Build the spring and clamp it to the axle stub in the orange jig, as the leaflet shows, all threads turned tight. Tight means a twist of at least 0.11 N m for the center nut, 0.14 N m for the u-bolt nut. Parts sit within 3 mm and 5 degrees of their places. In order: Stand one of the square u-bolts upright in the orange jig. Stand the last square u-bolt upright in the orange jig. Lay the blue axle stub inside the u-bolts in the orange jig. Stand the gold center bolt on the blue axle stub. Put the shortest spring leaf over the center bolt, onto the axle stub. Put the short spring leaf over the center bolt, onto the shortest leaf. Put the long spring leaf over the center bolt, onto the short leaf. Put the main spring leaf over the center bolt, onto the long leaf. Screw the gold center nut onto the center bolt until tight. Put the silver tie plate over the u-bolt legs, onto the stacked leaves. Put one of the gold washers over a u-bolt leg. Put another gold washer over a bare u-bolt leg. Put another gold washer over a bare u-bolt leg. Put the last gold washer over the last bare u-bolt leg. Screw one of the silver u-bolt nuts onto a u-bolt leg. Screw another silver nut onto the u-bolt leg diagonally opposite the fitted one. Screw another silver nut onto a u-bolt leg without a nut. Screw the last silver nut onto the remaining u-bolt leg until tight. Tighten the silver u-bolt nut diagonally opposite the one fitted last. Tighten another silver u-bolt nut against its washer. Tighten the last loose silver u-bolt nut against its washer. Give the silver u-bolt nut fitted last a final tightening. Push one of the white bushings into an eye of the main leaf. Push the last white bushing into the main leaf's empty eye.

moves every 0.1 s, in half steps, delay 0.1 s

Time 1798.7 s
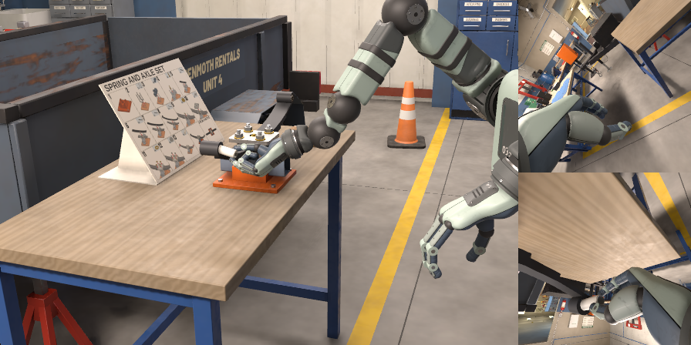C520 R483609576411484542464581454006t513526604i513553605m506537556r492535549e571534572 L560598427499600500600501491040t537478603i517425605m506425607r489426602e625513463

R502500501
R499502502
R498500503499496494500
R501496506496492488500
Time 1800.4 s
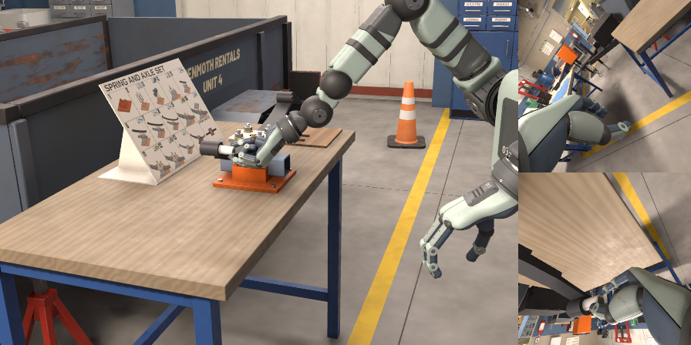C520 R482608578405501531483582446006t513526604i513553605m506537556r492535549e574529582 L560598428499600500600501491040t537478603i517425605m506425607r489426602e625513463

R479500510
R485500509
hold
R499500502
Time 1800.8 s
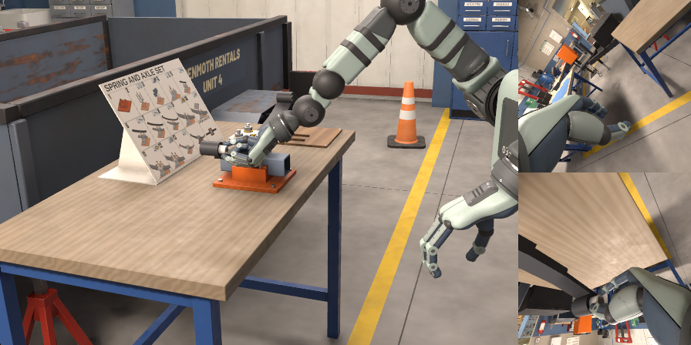C520 R477608579405501531483582446006t513526604i513552605m506537556r492535549e572530583 L560598428499600500600501491040t537478603i517425605m506425607r489426602e625513463

hold
hold
Rt500504499i500496499
Rt500501500i500499500
Rt500499500i500501500
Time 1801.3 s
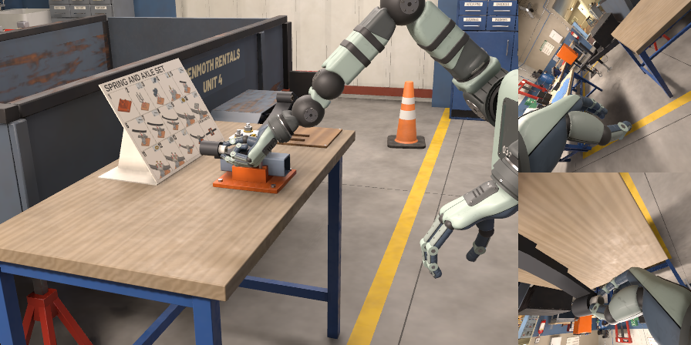C520 R477608579405501531483582446007t513525604i513552605m506537556r492535549e572530583 L560598428499600500600501491040t537478603i517425605m506425607r489426602e625513463

hold
Rt500499500i500501500
Ri500502500
Rt500497500i500504500
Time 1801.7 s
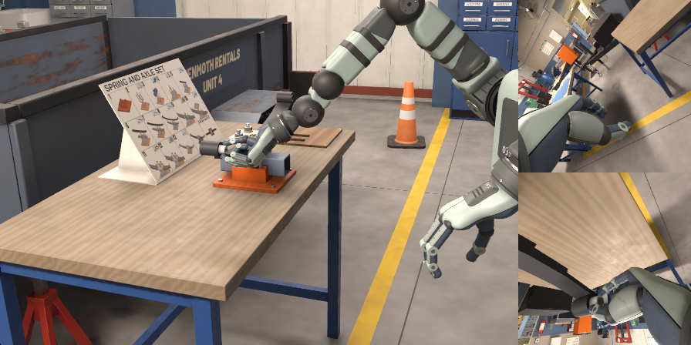C520 R477608579405501531483582446009t513523605i513553605m506537556r492535549e572531583 L560598428499600500600501491040t537478603i517425605m506425607r489426602e625513463

Rt500495500i500505500m500500502r500500502
Rm500500504r500499504
Rt500498500m500500505r500499505
Ri499501500m500500504
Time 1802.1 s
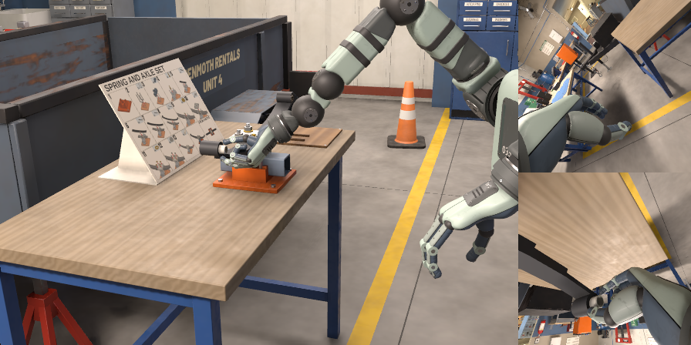C520 R477608579405501531483582446015t513519605i513558605m506537557r492534551e572531583 L560598428499600500600501491040t537478603i517425605m506425607r489426602e625513463

Rm499500503r500500502
Rr500500501
Rr500500501
R504498500m500500501
R517498496
R530494491
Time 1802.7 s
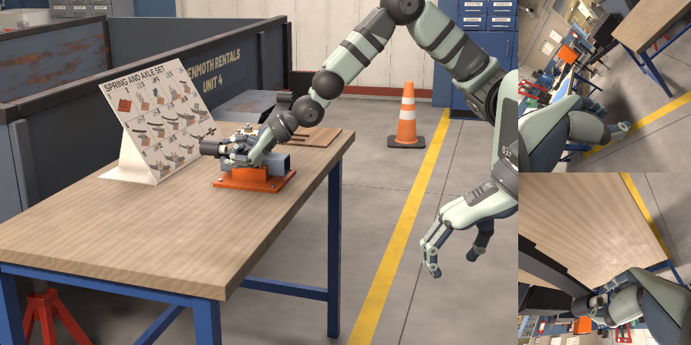C520 R477608579405501531483582446016t513519605i513559605m505536562r492534555e572530583 L560598428499600500600501491040t537478603i517425605m506425607r489426602e625513463

R528482494e518484502
R515470503e518482509
R499470509e511490509
R488480511
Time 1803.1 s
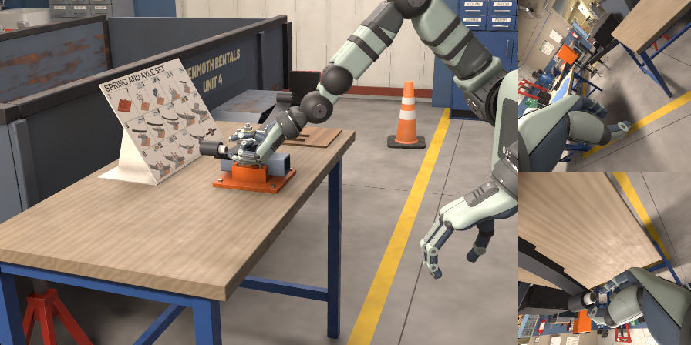C520 R482606578405501531483582446016t513519605i512559605m505536562r492534555e576527584 L560598427499600500600501491040t537478603i517425605m506425607r489426602e625513463

R484492511
R484498511
R488498507
hold
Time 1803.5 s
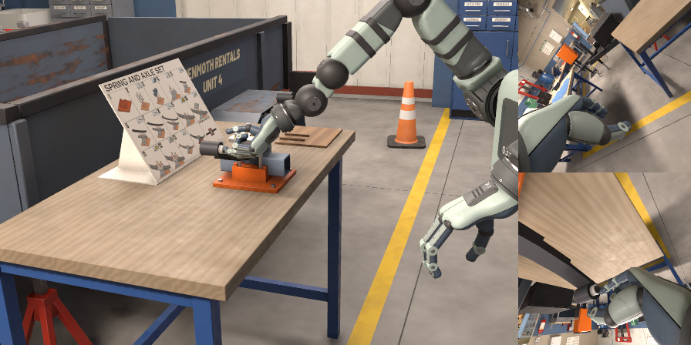C520 R479603580405501531483582446016t513519605i512559605m505536562r492534555e576527585 L560598428499600500600501491040t537478603i517425605m506425607r489426602e625513463

hold
hold
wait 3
R501500503
R499500502
